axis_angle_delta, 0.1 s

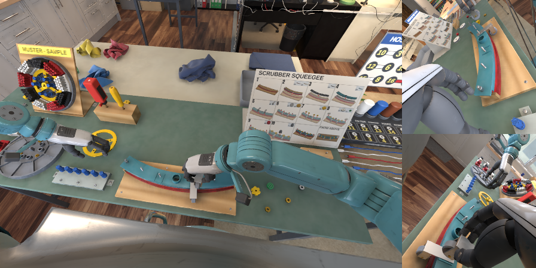R 279 41 165, 0 5 -100, 11 99 5, 18, tips 15 31 124, 24 64 125, 6 64 125. L 324 416 143, 0 0 -100, -34 94 0, 63, tips 15 -8 125, 23 -85 126, 7 -85 126. Base. Camera 102 8 651, 57 8 -82, 14 -99 0

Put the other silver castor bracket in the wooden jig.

right position: -0.1 0.1 0.1; rotation: -0.79 -0.61 0.06 0.1; gripper: 0.3; thumb: 0.2 2.0 -0.7; index: -0.2 -0.9 -0.3; middle: -0.1 -1.0 -0.4
left position: -0.1 0.1 0.0; rotation: -0.94 -0.35 0.04 0.1; thumb: 0.0 0.0 0.0; index: 0.0 0.0 0.0; middle: 0.0 0.0 0.0
base: -0.8 5.5 0.0
